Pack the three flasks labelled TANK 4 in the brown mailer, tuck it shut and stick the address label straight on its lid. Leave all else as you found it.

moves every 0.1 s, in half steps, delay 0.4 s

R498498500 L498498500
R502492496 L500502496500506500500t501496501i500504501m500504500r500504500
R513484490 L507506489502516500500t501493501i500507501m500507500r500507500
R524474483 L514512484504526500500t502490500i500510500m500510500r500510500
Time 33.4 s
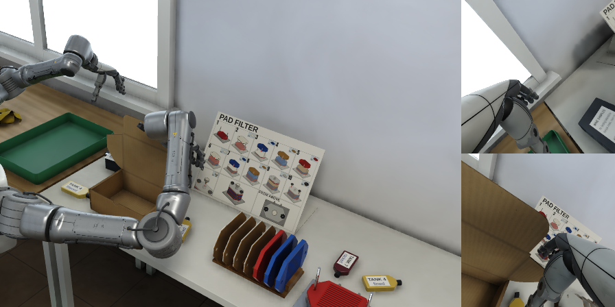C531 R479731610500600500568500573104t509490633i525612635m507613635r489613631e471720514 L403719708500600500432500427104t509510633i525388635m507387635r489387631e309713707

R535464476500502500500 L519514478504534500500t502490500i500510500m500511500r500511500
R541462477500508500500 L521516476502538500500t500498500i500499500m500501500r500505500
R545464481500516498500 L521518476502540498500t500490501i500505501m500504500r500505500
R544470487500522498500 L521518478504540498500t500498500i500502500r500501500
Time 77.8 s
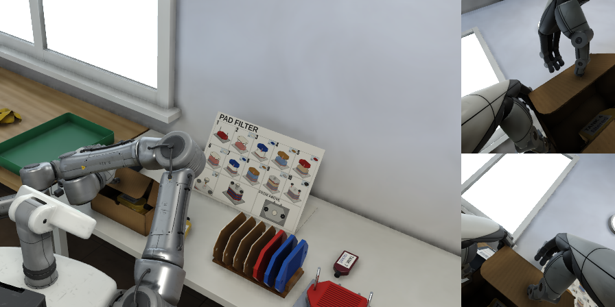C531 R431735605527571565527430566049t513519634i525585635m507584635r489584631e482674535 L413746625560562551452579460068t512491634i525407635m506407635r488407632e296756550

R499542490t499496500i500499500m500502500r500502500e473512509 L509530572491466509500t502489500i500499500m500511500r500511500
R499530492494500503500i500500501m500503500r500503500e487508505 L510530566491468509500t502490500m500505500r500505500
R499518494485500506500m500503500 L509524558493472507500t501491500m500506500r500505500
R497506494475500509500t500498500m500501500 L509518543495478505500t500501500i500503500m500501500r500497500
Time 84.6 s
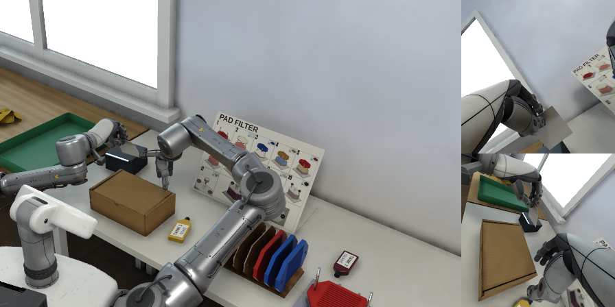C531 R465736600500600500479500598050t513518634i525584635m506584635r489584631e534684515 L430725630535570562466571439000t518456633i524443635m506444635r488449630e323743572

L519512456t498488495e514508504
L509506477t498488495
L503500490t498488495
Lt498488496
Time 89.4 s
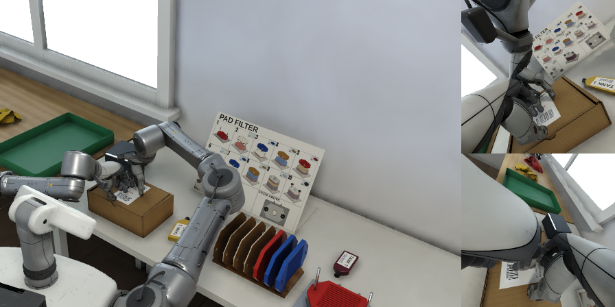C531 R443754613506599485461516590049t513518634i526583635m506583635r489584631e511698537 L429752600510598516448519417026t515471635i525428635m506429635r488427631e326736574

Ri499506501m501505502
hold
L504500502
Rm500505501
hold
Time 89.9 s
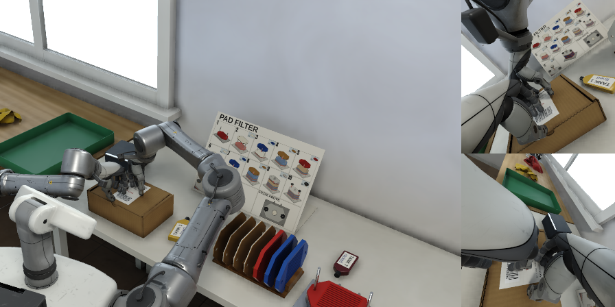C531 R443754613506599485461516591050t513518634i525585635m507583635r489584631e511698537 L429752600509598515448517416026t515470634i525428635m506429635r488427631e326736574

Ri500503501
hold
L498498500t500502500i500498500m500498500r500498500
R502508496i500503500 L490494501t499505500i500494500m500494500r500495500
R501504494 L478488501t499509500i500491500m500491500r500492500
R496504485 L466480502t498510500i500489500m500489500r500490500
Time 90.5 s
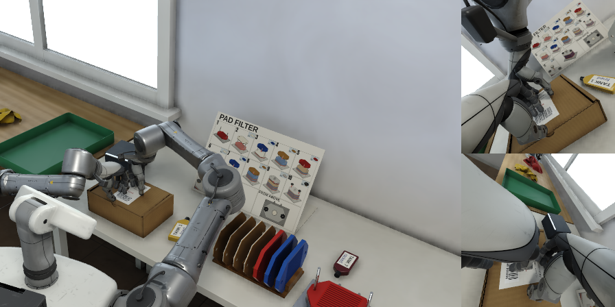C531 R443754613506599485461516591050t513518634i524585636m507584636r489584631e511698537 L429752600510598515448517416026t515470634i525428635m506429635r488427631e327736575

R487504474i501502500 L455472503t498511500i500489500m500489500r500489500
R481506461i501500500 L449470506t498511500i500489500m500489500r500489500
R477506455i501499500m500501501 L448468512502502500500t498510500i500490500m500490500r500490500
R474506452i501498500m500500501 L449470518502504500500
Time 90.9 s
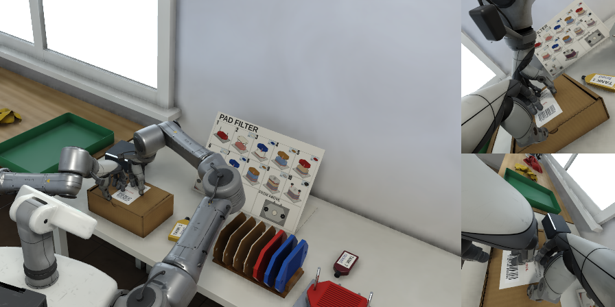C531 R443754612507599485461516591052t513518634i524586636m506586636r489584631e511697536 L425750601510598515448517416042t514478634i525420635m506420635r488420631e322734573

R474506450i501498500m500499500 L452470526502506498500
R474504450i500498500 L454472533502508498500
R476496453i500498500m501499500 L457472535504508498500e461480473
R490466465498502500500e499472490 L459470535504508497500
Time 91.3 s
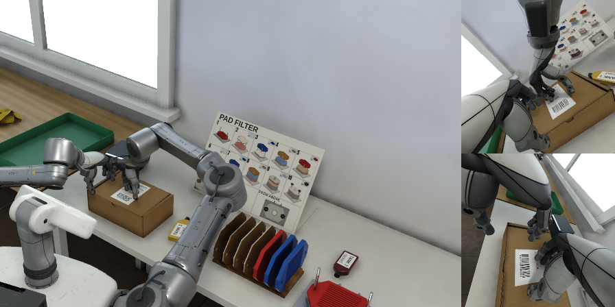C531 R438754605507599485461516591052t513518634i525586636m506586636r489584631e512694535 L414744604510598515447518417067t512490634i525407635m506407635r488407631e312730567

R509432475502504502500t500498500i500501500m500501500r500503500e509460479 L457470535504508497500
R542426471510510503500t499494500i500506500m500505500r500506500 L458472533504506498500
R572440458516516504500t499491500i500509500m500508500r500509500 L460472533504506498500
R589452450517520506500t499492500i500508500m500507500r500508500 L464472534504508498500
